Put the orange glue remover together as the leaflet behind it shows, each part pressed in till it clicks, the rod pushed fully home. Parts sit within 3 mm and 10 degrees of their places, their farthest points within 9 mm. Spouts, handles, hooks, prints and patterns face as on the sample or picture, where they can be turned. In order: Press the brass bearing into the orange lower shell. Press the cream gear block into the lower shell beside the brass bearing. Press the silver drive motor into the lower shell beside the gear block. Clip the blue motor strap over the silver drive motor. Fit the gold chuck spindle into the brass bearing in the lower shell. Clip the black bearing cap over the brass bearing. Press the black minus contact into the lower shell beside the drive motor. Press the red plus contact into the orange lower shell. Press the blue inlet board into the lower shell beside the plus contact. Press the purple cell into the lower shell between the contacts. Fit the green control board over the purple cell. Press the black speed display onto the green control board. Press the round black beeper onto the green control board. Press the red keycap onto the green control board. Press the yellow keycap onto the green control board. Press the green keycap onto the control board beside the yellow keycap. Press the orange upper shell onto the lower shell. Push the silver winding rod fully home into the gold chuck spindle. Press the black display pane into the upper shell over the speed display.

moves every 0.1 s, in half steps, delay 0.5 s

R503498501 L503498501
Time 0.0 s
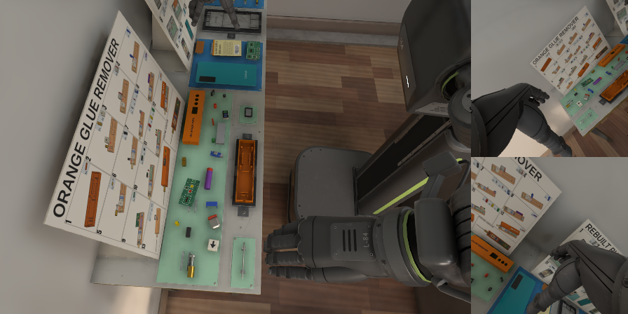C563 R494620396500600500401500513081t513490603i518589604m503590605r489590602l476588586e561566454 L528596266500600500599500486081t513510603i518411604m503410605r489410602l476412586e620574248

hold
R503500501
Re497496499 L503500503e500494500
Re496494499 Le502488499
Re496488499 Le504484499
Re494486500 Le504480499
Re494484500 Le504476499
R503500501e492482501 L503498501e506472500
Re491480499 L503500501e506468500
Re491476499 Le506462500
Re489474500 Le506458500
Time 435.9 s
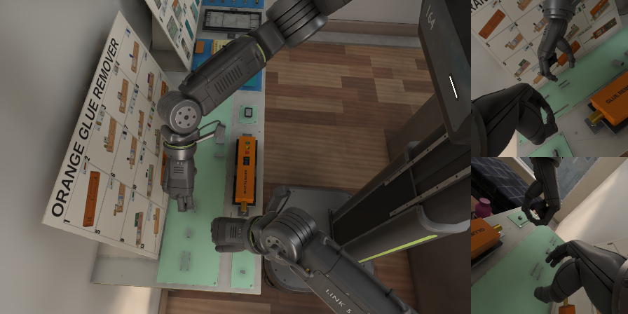C563 R480661307500600500493500400046t512510604i519569605m505568605r492534556l482533550e535598375 L502660287501599517600500492000t515467591i516457592m505462553r491464547l482465543e578605225

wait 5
L503498503
hold
hold
hold
hold
L504502501
L507506502500498500500
L518516504500494500500
L532526506500490500500
L541534507500488500500
L543538508500488500500
L534530507500490500500
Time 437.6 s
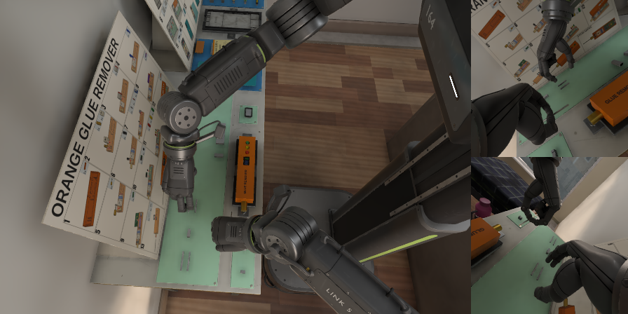C563 R480661307500600500493500400046t512510604i519569605m505568605r492534556l482533550e535598375 L502660287501599517600500492000t515467591i516457592m505462553r491464547l482465543e578605225

L525520504
L514510504
hold
hold
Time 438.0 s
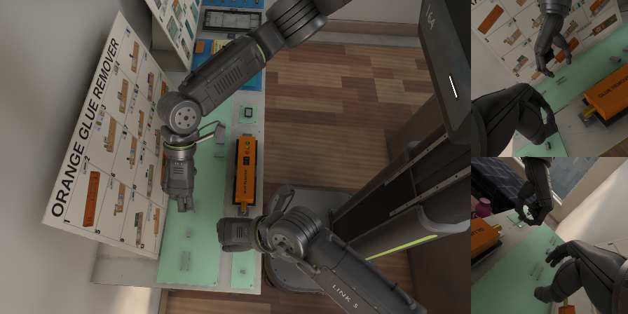C563 R480661307500600500493500400046t512510604i519569605m505568605r492534556l482533550e535598375 L506664287501599517600500496000t515467591i516457592m505462553r491464547l482465543e582606227

hold
hold
hold
hold
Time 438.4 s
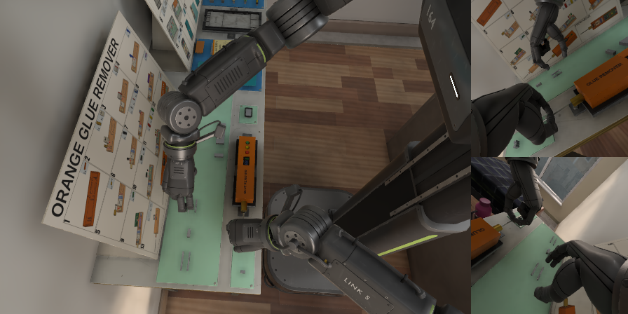C563 R480661307500600500493500400046t512510604i519569605m505568605r492534556l482533550e535598375 L510668288500599517600500500000t515467591i516457592m505462553r491464547l482465543e587607230

hold
L501498502498498501500
hold
L502498506
L503498508
L503500509
L503500509
L503500508
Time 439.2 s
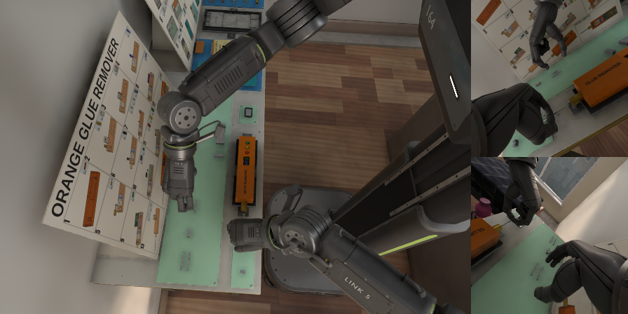C563 R480661307500600500493500400046t512510604i519569605m505568605r492534556l482533550e535598375 L510668288500599517600500500000t515467591i516457592m505462553r491464547l482465543e587607230

L502498506
hold
hold
hold
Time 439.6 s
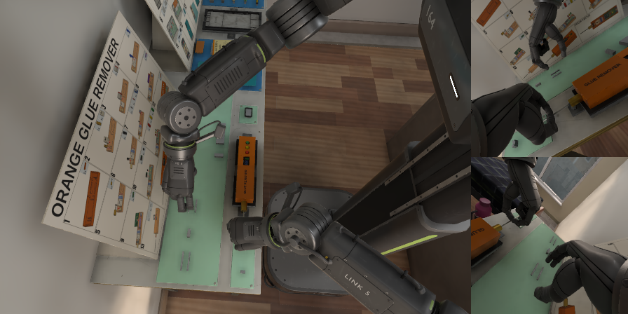C563 R480661307500600500493500400046t512510604i519569605m505568605r492534556l482533550e535598375 L510668289500599516600500501000t515467591i516457592m505462553r491464547l482465543e587608231

hold
hold
hold
L501500504
hold
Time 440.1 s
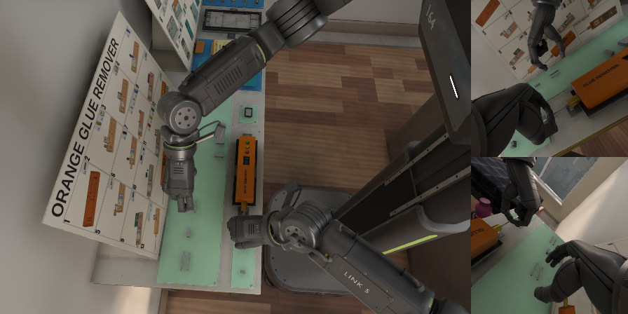C563 R480661307500600500493500400046t512510604i519569605m505568605r492534556l482533550e535598375 L510668290500599516600500501000t514467591i516457592m505462553r491464547l482465543e587608232

L502498506
L502498506
hold
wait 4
L501498502
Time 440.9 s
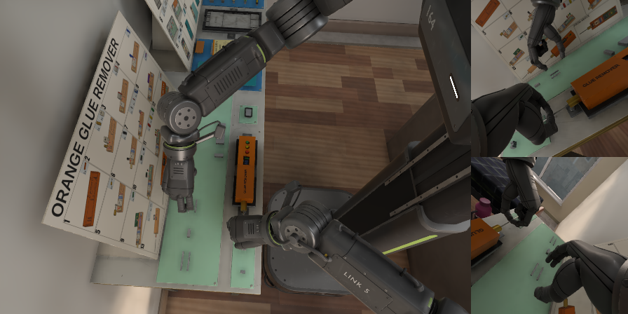C563 R480661307500600500493500400046t512510604i519569605m505568605r492534556l482533550e535598375 L510668290500599516600500501000t514467591i516457592m505462553r491464547l482465543e587608232

L500498500
L501498502
L501498504
L501500502
L502500499
L501500502
L501500504
L503500501
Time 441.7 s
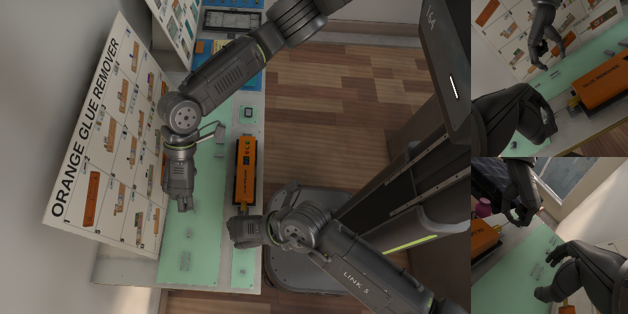C563 R480661307500600500493500400046t512510604i519569605m505568605r492534556l482533550e535598375 L510668290500599516600500501000t514467591i516457592m505462553r491464547l482465543e587608232

L504500499
L505500502
L504500505
L503500503
L504500499
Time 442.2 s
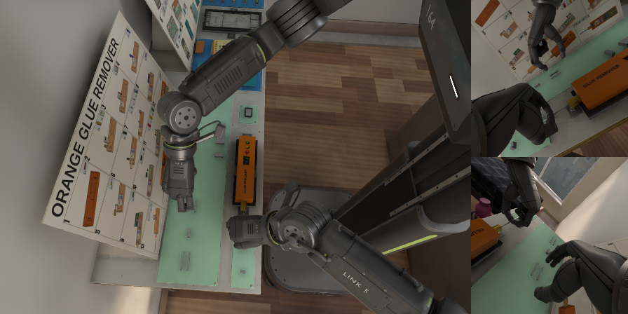C563 R480661307500600500493500400046t512510604i519569605m505568605r492534556l482533550e535598375 L510668290500599516600500501000t514467591i516457592m505462553r491464547l482465543e587608232

L504500501
L504498505
L503498503
L504496499
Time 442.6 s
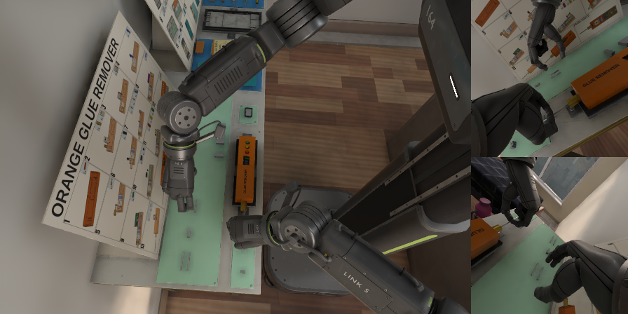C563 R480661307500600500493500400046t512510604i519569605m505568605r492534556l482533550e535598375 L510668290500599516600500501000t514467591i516457592m505462553r491464547l482465543e587608232

L503498501
L504498505
L501498504
L502496499
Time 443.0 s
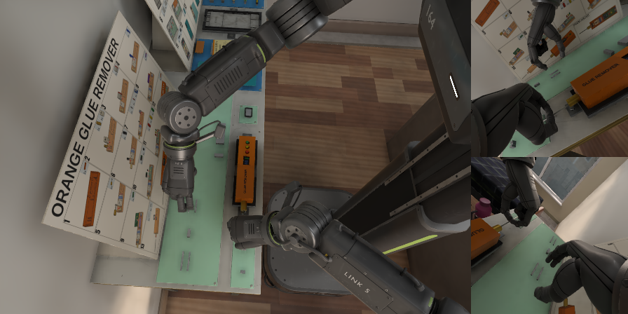C563 R480661307500600500493500400046t512510604i519569605m505568605r492534556l482533550e535598375 L510668290500599516600500501000t514467591i516457592m505462553r491464547l482465543e588608232

L501496502
L501496504
L501498502
L500498500
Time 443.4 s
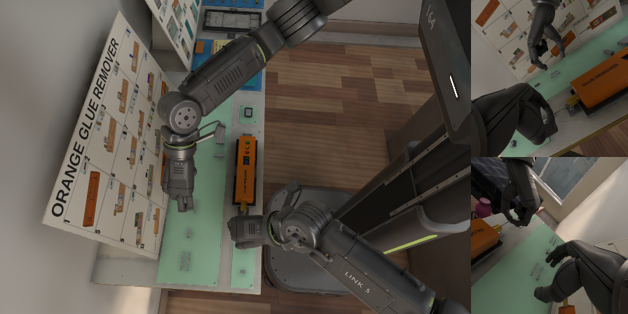C563 R480661307500600500493500400046t512510604i519569605m505568605r492534556l482533550e535598375 L510668290500599516600500501000t514467591i516457592m505462553r491464547l482465543e588608232

L501498502
L499498504
L502500506
hold
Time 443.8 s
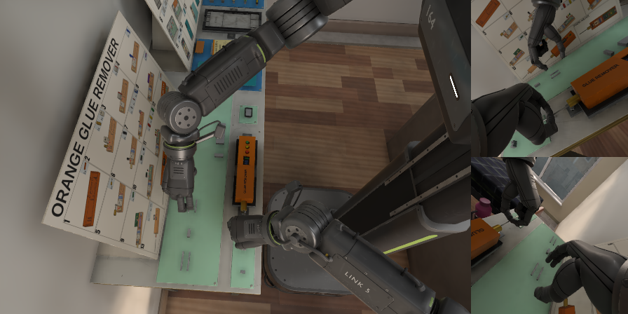C563 R480661307500600500493500400046t512510604i519569605m505568605r492534556l482533550e535598375 L510668290500599516600500501000t514467591i516457592m505462553r491464547l482465543e588608232

hold
L503500501
hold
hold
hold
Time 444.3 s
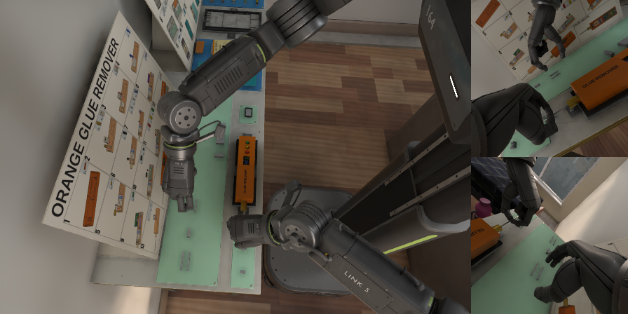C563 R480661307500600500493500400046t512510604i519569605m505568605r492534556l482533550e535598375 L510668290500599516600500501000t514467591i516457592m505462553r491464547l482465543e588608232

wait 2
L501500504
hold
L503500508
L502500512
L502500516
L502500518
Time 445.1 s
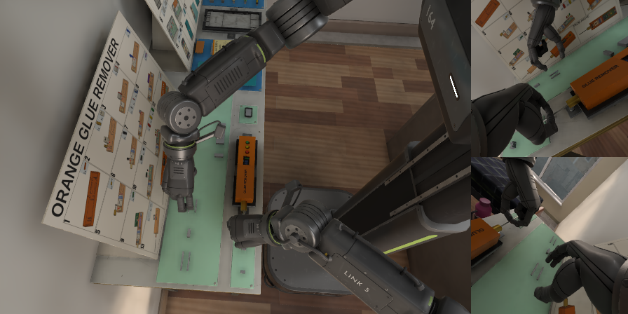C563 R480661307500600500493500400046t512510604i519569605m505568605r492534556l482533550e535598375 L510668290500599516600500501000t514467590i516457592m505462553r491464547l482465543e588608232

L502500518
L502500516
hold
hold
hold
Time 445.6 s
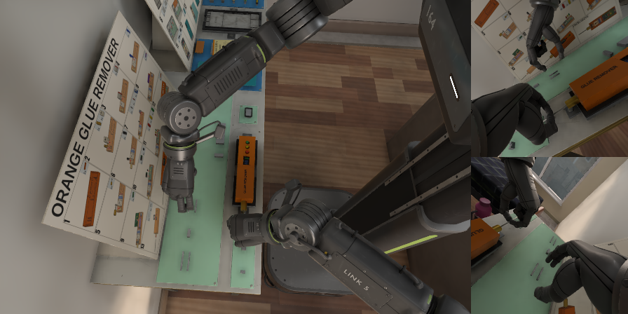C563 R480661307500600500493500400046t512510604i519569605m505568605r492534556l482533550e535598375 L510668291500599516600500501000t514467590i516457592m505462553r491464547l482465543e588609233

L504500511
L503500514
L504500518
L503498522
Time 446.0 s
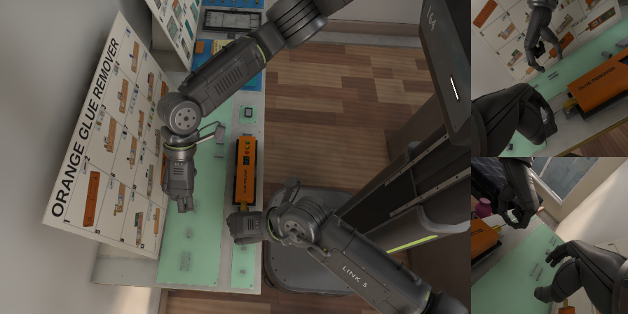C563 R480661307500600500493500400046t512510604i519569605m505568605r492534556l482533550e535598375 L510668292500599516600500501000t514466590i516457592m505462553r491464547l482465543e587609234

L505498526
L504498528e493506515
L504500530e493506515
L504500528
L505500526
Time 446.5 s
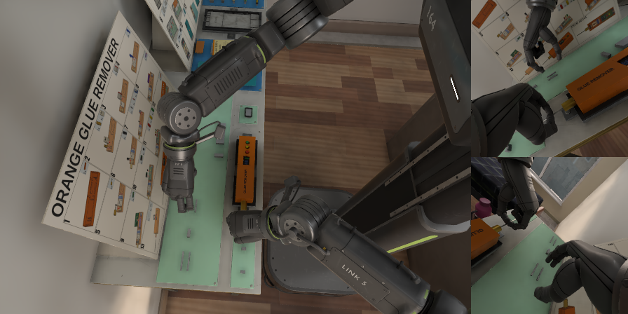C563 R480661307500600500493500400046t512510604i519569605m505568605r492534556l482533550e535598375 L510668292500599516600500501000t514466590i516457592m505462553r491464547l482465543e587610235

hold
hold
hold
L504500518
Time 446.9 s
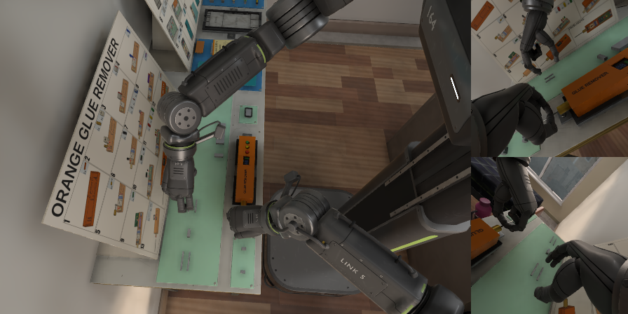C563 R480661307500600500493500400046t512510604i519569605m505568605r492534556l482533550e535598375 L510668295500599516600500501000t514466590i516457592m505462553r491464547l482465543e587610236

hold
hold
L504500511
L504500505
L504500501
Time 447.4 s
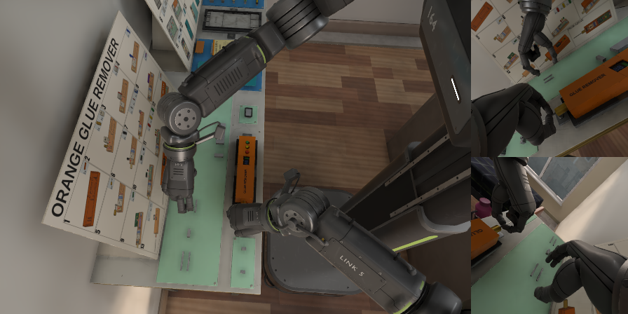C563 R480661306500600501493501400046t512510604i519569605m505568605r492534556l482533550e535598375 L510668296500599516600500501000t511466590i516456592m505462553r491464547l482465543e587611237

L503500497
L503500497
L503500497
hold
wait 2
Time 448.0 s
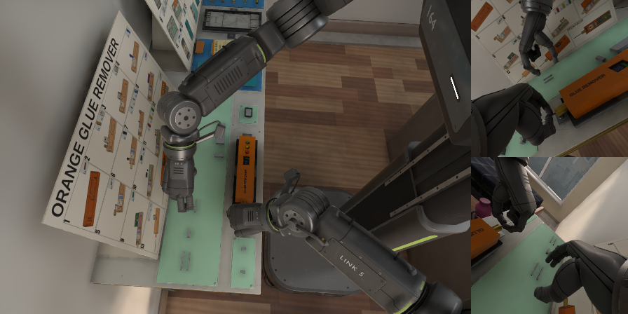C563 R480661307500600500493500400046t512510604i519569605m505568605r492534556l482533550e535598375 L510668296500599516600500501000t511466590i516456592m505462553r491464547l482465543e587610237

hold
Lt505485490i504515488
Lt501494497i501506497
Lt500501500i500499500
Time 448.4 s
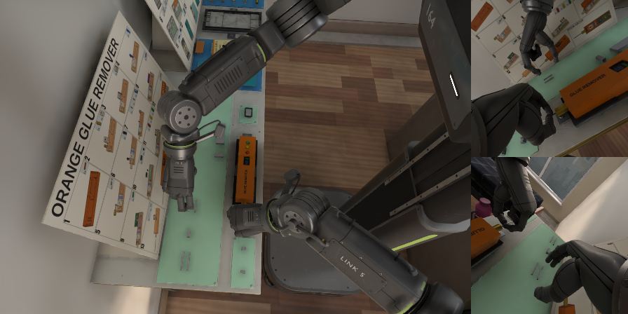C563 R480661307500600500493500400046t512510604i519569605m505568605r492534556l482533550e535598375 L510668296500599516600500501000t512466590i516457592m505462553r491464547l482465543e587610236

Lt500502500
Lt500502500i500498500
Lt500503500i500497500
Lt501506500i499492500m500500501r500501501l500500501
Lt502506500i499492500m500501505r500501504
Lt502504500m500500505l501502503
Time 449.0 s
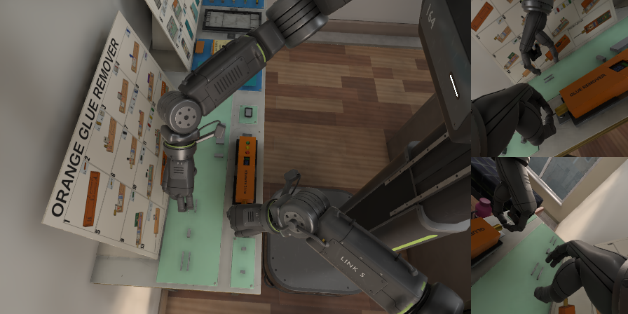C563 R480661307500600500493500400046t512510604i519569605m505568605r492534556l482533550e535598375 L510668295500599516600500501000t512467590i516456592m505462553r491464547l482465543e587610236

Lm500500505l500501503
Lm500500505r500502503l501502505
Lt501500500i500500499r500502503
hold
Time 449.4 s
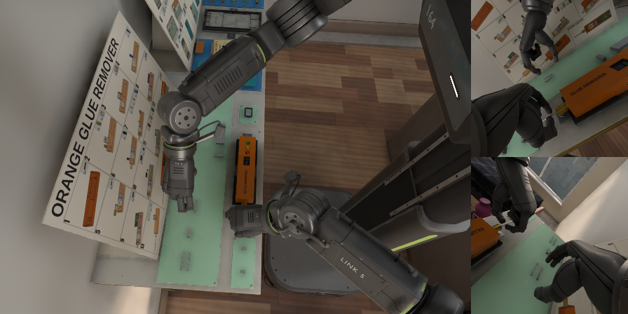C563 R480661307500600500493500400046t512510604i519569605m505568605r492534556l482533550e535598375 L510668295500599516600500501002t512471590i515451592m505463553r491465548l481465544e587610236

Lm500500501r500500502
Lm500500501
hold
hold
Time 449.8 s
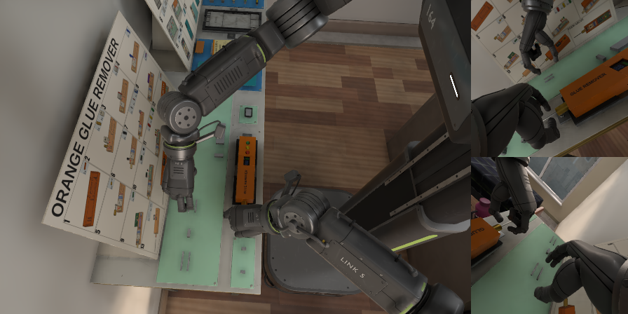C563 R480661307500600500493500400046t512510604i519569605m505568605r492534556l482533550e535598375 L510668295500599516600500501007t514474590i515447592m505463560r491466553l482467548e587610236

Ri500501500
Rt500495501i499506501m499492498
Rt500488501i496513501m499476483
Rt501483500i495517499m500471467
Rt500484498i494514497m501479463
hold
Ri498503499
Rm500500496
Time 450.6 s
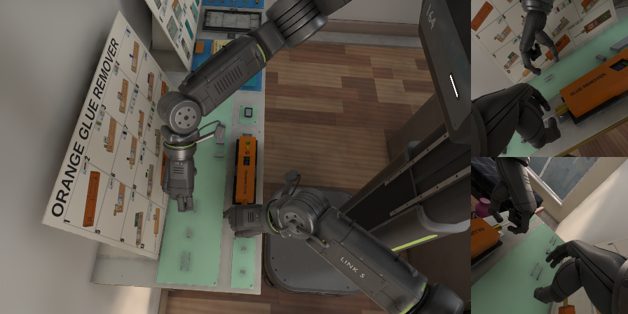C563 R480661307500600500493500400049t512505605i518575606m504557601r492534556l482533550e535598375 L510668295500599516600500501006t515474590i515447591m505463562r491467555l482467550e587610236

hold
Rt500505502i500489502
R503498503t500511502i500488502
R506498511499506498500t500512501i500489501 L503494501
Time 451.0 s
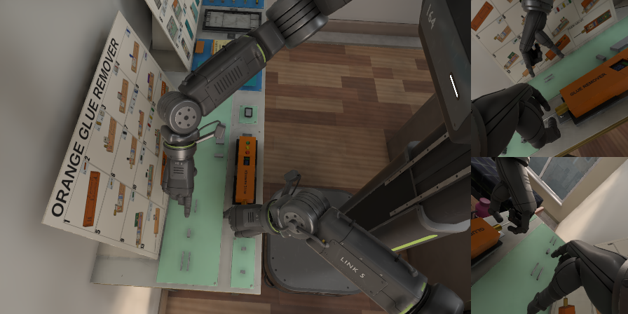C563 R480661307500600500493500400060t512490603i513589604m505537565r492534556l482533550e535598375 L510668295500599516600500501006t515474590i515447591m505463562r491467555l482467550e587610236

R512498521499514496500t500510500i500490500 L503486501
R520498538498524494500i500490500 L502474499
R527498554497534492500t500504499i500490500 L501458497
R533498565497542491500t500503499i500489500 L496442489
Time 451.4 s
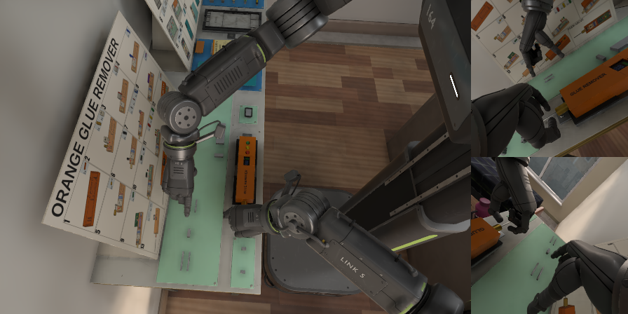C563 R480661307500600500493500400053t512493604i513580606m505537562r492534556l482533550e535598375 L510668295500599516600500501006t515474590i515447591m505463562r491467555l482467550e587610236

R538498573496546489500t500508500i500488500 L490428472502502499500
R539498575495548487500t500509500i500494500 L480422448503504501500
R540498577495550487500t500509499i500493499 L471420423504508501500
R542498577493550487500t500509499 L463422407504508501500
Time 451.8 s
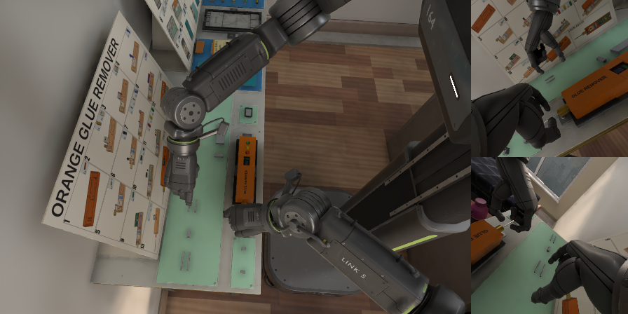C563 R481661310502600500485500401037t513504605i513569606m505537562r492534556l482533550e537599378 L510666295500599516600500501006t515474590i515447591m505463562r491467555l482467550e587610236

R542498577493550487500t500511500 L461422399506510500500e460424391
R540498577492550490500t500508499i501491498m500500499r500500499 L463428405506508500500
R540500579492550490500t501500500i500499500m500499500r499500500 L467438418504508501500
R540500579490550491500t500502500i500501501m500500501r500500501 L475454441
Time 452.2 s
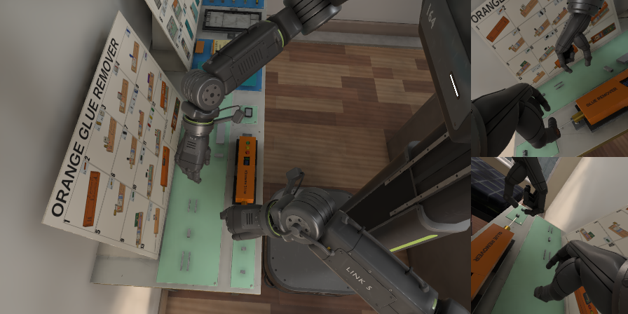C563 R487660321508600496462500408023t513512605i513558606m505537562r492534556l482533550e545603390 L508655290500599517600500500006t515474590i515447591m505463562r491467555l482467550e586608231

R542498578490550491500t501512497i501492497m500500499r500500499l500500499 L485470463
R542498578490550491500t500501500i500502500m500501500r501500500l500500501 L493484481500502500500
R542498578488550491500t500500501
R542500578489550493500i499507502m500500501l500500501
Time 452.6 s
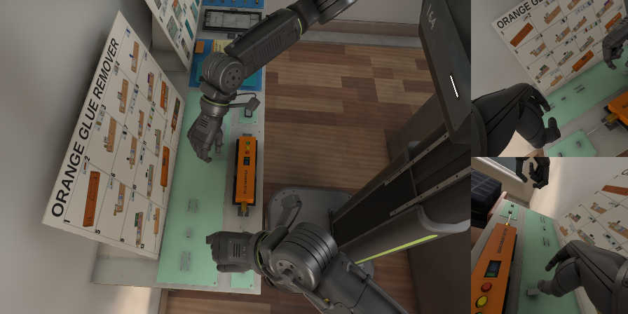C563 R493660333512599490438500421009t513523604i513551604m505537562r492534555l482533550e557605400 L502644275501598520600500495006t515474590i515447591m505463562r491467555l482467550e581598215

R542500578489550493500r499500500
R542500578488550496500
R542498578488550496500
R542498578488550496500
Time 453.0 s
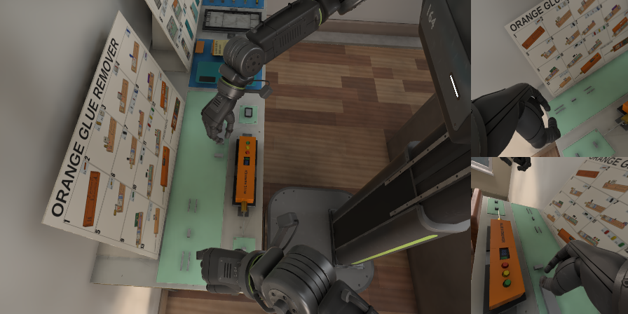C563 R499660344513597482419500441004t513527603i513550604m505537562r492534555l482533550e570605409 L500640269501598521600500493006t515474590i515447591m505463562r491467555l482467550e578590207

R544498578488550496500
R544500578487550498500
R543500576487550500500
R541500568489546500500
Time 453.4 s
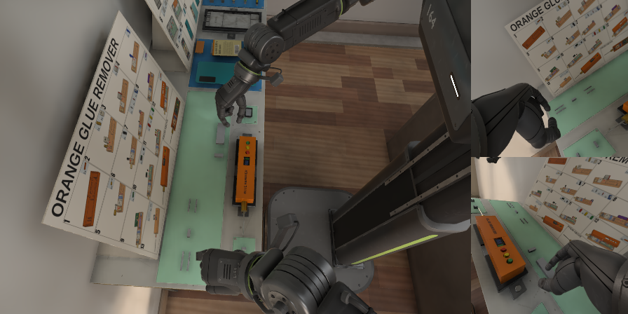C563 R505660356510595472407500464009t513524605i513555605m505537563r491534555l482533551e583603414 L499639269501598521600500493006t515474590i515447591m505463562r491467555l482467550e578590207

R536500560492540501500
R526500544494530500500
R516500528
R510500516498510501500
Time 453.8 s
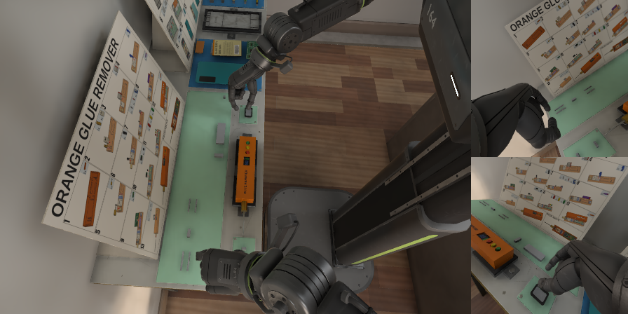C563 R511660368503593463400500491009t513524605i513555605m505537563r491534555l482533551e597600417 L499639269501598521600500493006t515474590i515447591m505463562r491467555l482467550e578590207

R505500507
hold
hold
hold
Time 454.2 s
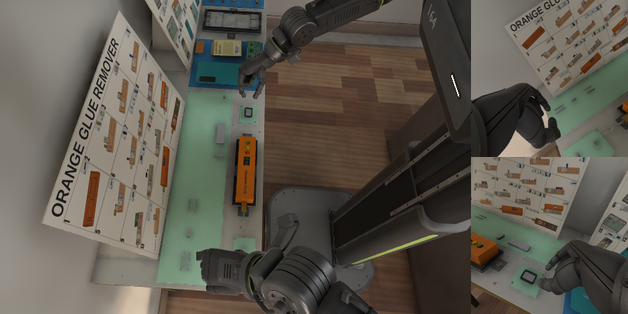C563 R516660377495591459401500511009t513524605i513555605m505537563r491534555l482533551e608598415 L500639269501598521600500493006t515474590i515447591m505463562r491467555l482467550e578590207

hold
hold
R501500497
R499502492
R497506473
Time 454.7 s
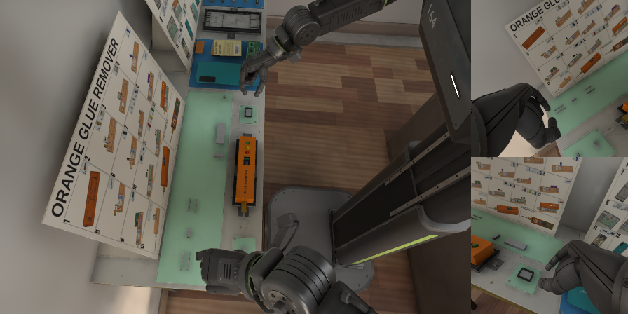C563 R517660378494591458401500514009t513524605i513555605m505537563r491534555l482533551e611597414 L500639269501598521600500493006t515474590i515447591m505463562r491467555l482467550e578590207

R496512457
R495520449
R495526451497500499500
R496528465
R498528482
R500522494
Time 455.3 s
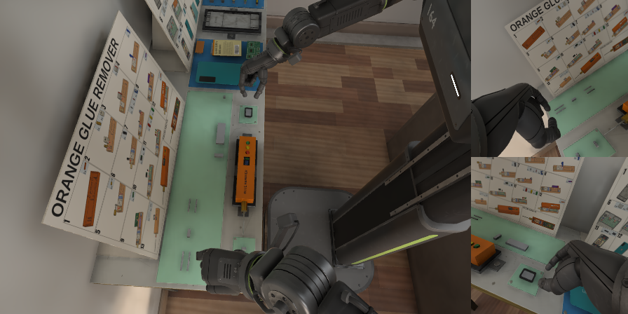C563 R516660376494591459401500514009t513524605i513555605m505537563r491534555l482533551e610598413 L500639269501598521600500493006t515474590i515447591m505463562r491467555l482467550e578590207

hold
R502506499
hold
hold
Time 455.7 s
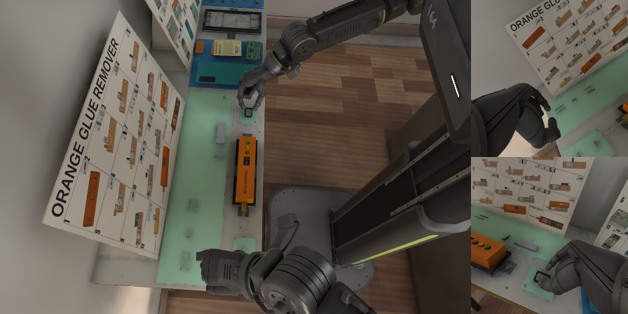C563 R515665369494590458401500514009t513524605i513555605m505537563r491534555l482533551e609603406 L499639269501598521600500493006t515474590i515447591m505463562r491467555l482467550e578590207

hold
hold
hold
hold
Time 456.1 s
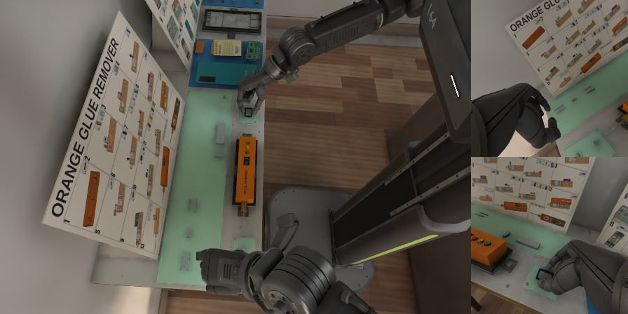C563 R515667368494590457401500514009t513524605i513555605m505537563r491534555l482533551e609604406 L499639269501598521600500493006t515474590i515447591m505463562r491467555l482467550e578590207

Rt500504499i500496500
R500502500
Ri500499500
Rt500507498i501496498m500500499r500500499l500500499
Ri501495498m500500497r500500497l501500498
Rt500508498i501494498
R503502501i501495499m500500497l501500498
Rt500507498i501494498m500500497r500500498l501500498
Rt500508498i501493498r500500498
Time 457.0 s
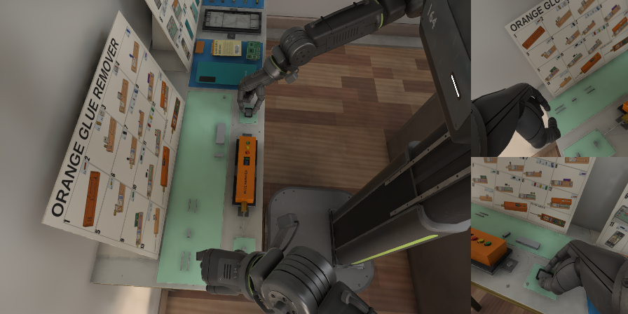C563 R515667368494590457401500514006t513526604i513553606m505537563r491534555l482533551e609604406 L500639269501598521600500493006t515474590i515447591m505463562r491467555l482467550e578590207

Rm500500497r500500498l500500498
Rr500500498l500500498
Rm500500498r500500498
Rm500500498r500501498l500500498
hold
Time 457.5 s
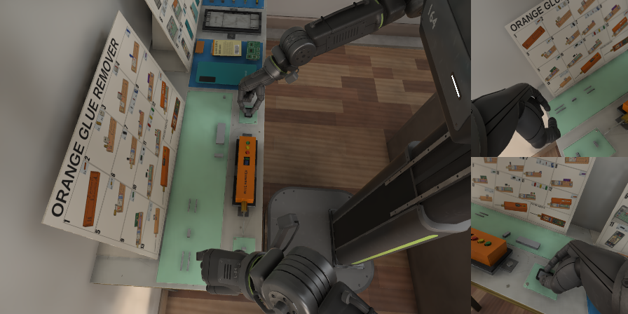C563 R515667368494590457401500514001t514530604i514550604m505537558r491534552l483533547e609604406 L500639269501598521600500493006t515474590i515447591m505463562r491467555l482467550e578590207

R500498500m500500498r500501498l500501498
R502490499
R502478499
R501460496t500504499i500496499m500501499r500501499l500501499
R502448487t500502499i500499499m500500501r500501501l500501501
R499446460m500500502l501500502
R496456429m500499503r500500502
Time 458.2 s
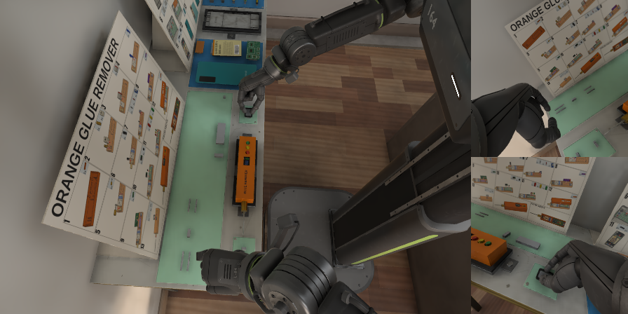C563 R515666368494590457401500514001t514530604i514550605m506537554r492534548l482534544e609604406 L500639269501598521600500493006t515474590i515447591m505463562r491467555l482467550e578590207

R493470396r500500502
R491484372
R490492357
R491496353i500498500m500500501l500500501e477536398
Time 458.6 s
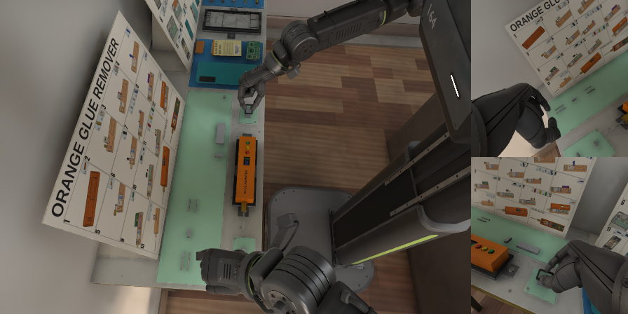C563 R515661367494590458401500514001t513530604i513551604m506537554r492535548l482535543e610603406 L499639269501598521600500493006t515474590i515447591m505463562r491467555l482467550e578590207

R492496367e467526431
R493496390e462518463
R496498427t500503499i500497499e466512487
R498498458t500504499i500495499m500501499r500500499l500500499e475506500
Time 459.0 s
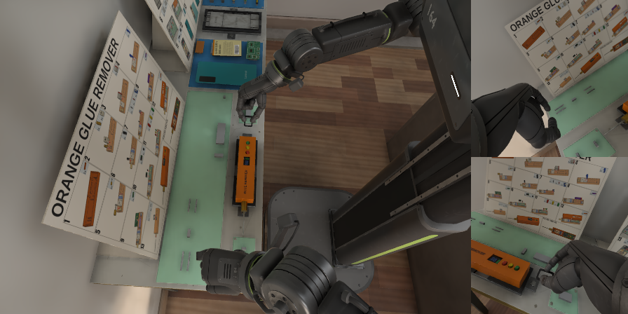C563 R514656349494590458401500514001t513530604i514551604m506537556r492535550l482534545e610610391 L499639269501598521600500493006t515474590i515447591m505463562r491467555l482467550e578590207

Rt500505498m500501498e486502507
R502500495t500504499r500500498l500500498
Rt500501500i500498499r500500499l500500499
Rm500500501r500500501
